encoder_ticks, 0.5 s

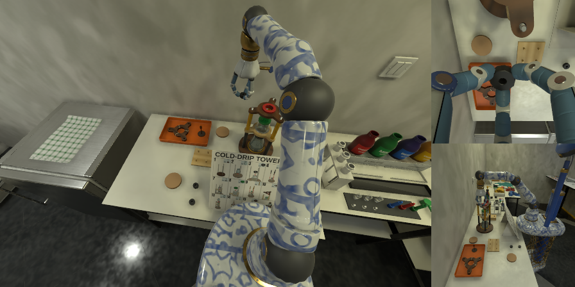R joints -1 38 25 53 -15 92 -130, 596 127 358, -1 0 -100, -87 49 1, 22, tips 0 -19 146, 16 9 146, -16 9 146. Torso joints 580. Base. Head 8 53. Camera 14 162 775, 59 8 -80, 14 -99 0
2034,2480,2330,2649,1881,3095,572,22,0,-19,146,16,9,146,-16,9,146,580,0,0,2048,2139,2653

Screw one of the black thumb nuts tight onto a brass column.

2117,2579,2309,2465,1859,3171,414,7,0,-1,137,-3,-3,133,3,-4,133,580,0,0,2048,2139,2652
